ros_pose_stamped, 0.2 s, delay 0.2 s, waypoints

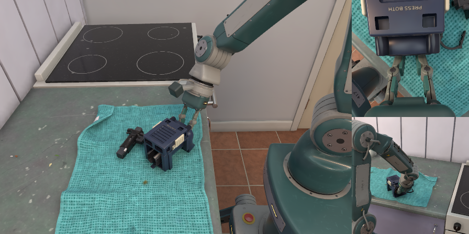R 373 -38 46, 34 42 -84, 79 -62 1, 14. Camera 358 453 507, 5 -76 -65, -100 -5 -3
pose: {position: {x: 0.3728, y: -0.0380, z: 0.0458}, orientation: {x: -0.863, y: -0.421, z: -0.253, w: 0.117}}
gripper: {position: 0.0144}

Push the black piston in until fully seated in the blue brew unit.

pose: {position: {x: 0.3624, y: -0.0510, z: 0.0607}, orientation: {x: -0.862, y: -0.424, z: -0.253, w: 0.117}}
